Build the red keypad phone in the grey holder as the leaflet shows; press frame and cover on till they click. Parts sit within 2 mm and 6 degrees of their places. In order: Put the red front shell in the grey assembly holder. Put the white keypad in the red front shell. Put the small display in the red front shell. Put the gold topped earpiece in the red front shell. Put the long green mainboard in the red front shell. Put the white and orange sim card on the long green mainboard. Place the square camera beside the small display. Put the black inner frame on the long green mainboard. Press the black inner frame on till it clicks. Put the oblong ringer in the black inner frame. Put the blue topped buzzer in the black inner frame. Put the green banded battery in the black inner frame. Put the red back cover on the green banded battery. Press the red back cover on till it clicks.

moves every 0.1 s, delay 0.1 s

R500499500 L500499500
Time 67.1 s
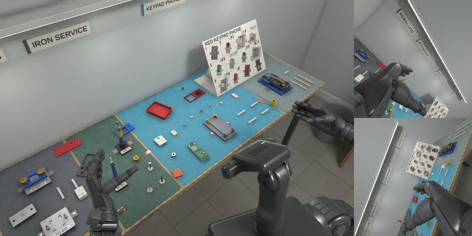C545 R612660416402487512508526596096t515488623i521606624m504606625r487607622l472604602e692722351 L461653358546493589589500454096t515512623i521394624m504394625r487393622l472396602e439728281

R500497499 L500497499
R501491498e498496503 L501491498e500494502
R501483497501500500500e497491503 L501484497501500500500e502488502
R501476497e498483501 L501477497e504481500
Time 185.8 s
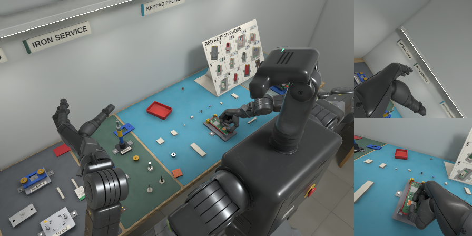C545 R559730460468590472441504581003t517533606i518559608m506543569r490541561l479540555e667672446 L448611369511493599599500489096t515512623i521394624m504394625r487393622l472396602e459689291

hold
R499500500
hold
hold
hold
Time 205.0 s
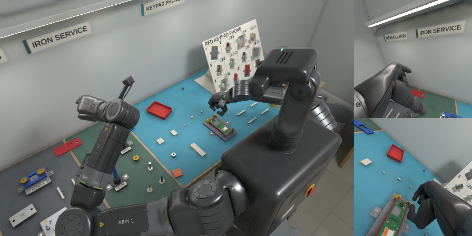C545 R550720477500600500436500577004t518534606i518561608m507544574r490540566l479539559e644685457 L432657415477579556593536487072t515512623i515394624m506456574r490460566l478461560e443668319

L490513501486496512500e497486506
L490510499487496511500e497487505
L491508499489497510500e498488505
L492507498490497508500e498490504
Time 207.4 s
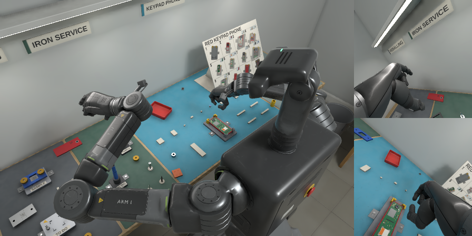C545 R550708477499600503436497577004t518534606i518561608m507544574r490540566l479539559e643683459 L433661419454583531583553483055t515501625i515407625m506456574r490460566l478461560e442658330

R501427498511500504500 L557498539511501490500t500490489i500508489e515505557
R500428500512500504500 L558499539512501489500t500490485e518509555
R498429505514500504500 L557499538512501488500t500497494i500504493e520502552
R493434517514500505500 L557501539512501488500t500498497i500502498e521491548
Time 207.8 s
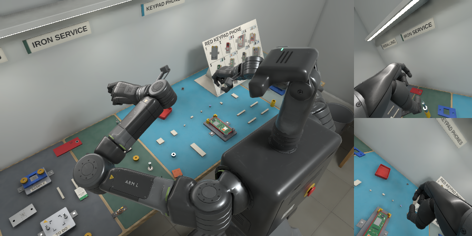C545 R550680478494598518437482575004t518534606i518561608m507544574r490540566l479539559e638675465 L455660435466583544590543489035t516487612i515418614m506456574r490460566l478461560e447660351

R489444531514500505500 L556505538511501489500t500494499i500507498m500500499r500500498l501500499e522488544
R486463548514500505500 L552513535510501490500t500498497i499500500m499500500r500500499l501500500e524499539
R490483557514500504500 L545522530508502492500t500495499i501505499m500500499r500500499l500500499e523513531
R511496554513500504500 L528528518505501495500t500490498i501510497m500500497r500500497l500500497e515519516
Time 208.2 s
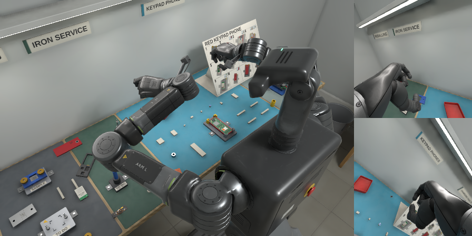C545 R546661492488593536438465570004t518534606i518561608m507544574r490540566l479539559e631669469 L477664450478580555595531493030t516484610i515422611m506456574r490460565l479461559e456657369

R536500544513501505500 L513527507503501497500t501486497i502514495
R552501525511501504500 L502517499t500506499i499493500m500500502r500500502l500500501
R555501511509500503500 L501506497r500500502l500500502
R546504502506500502500 Lr500500502
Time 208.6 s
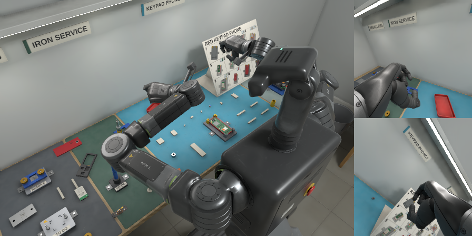C545 R559661508484585550441451564004t518534606i518561608m507544574r490540566l479539559e649667462 L483673454482579559596527493023t516479609i516426610m506456573r490460565l479461558e460664373

R534509501 Ll500500501
R519511500501499500500 Lr500500501
hold
hold
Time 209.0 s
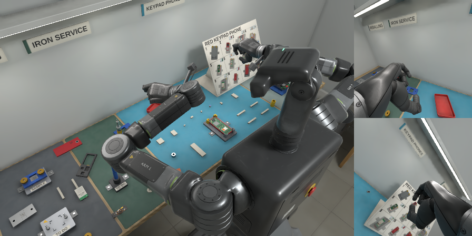C545 R572664509483583553441448562004t518534606i518561608m507544574r490540566l479539559e670647448 L483673454482579559596527493033t516486609i515420610m506456574r490460566l478461559e460664372

R499499499
R500499499
hold
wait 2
R499498498 L499499498
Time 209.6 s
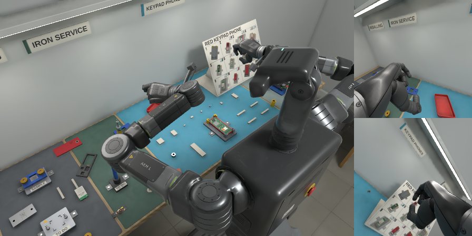C545 R572664509482583553441448562004t518534606i518561608m507544574r490540566l479539559e670644447 L483673454482579559596527493033t516486609i515420610m506456574r490460566l478461560e460664372

R498498497 L498499498
hold
hold
R500498499
hold
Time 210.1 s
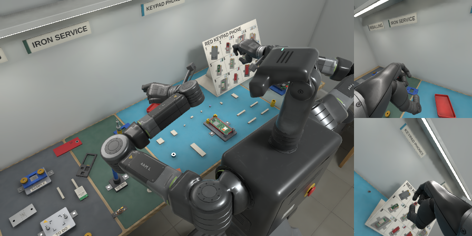C545 R571664509483583553441448562004t518534606i518561608m507544574r490540566l479539559e670645448 L482673454482579559596527493033t516486609i515420610m506456574r490460566l478461560e460664372

hold
B501505500
B502514500
B504526499
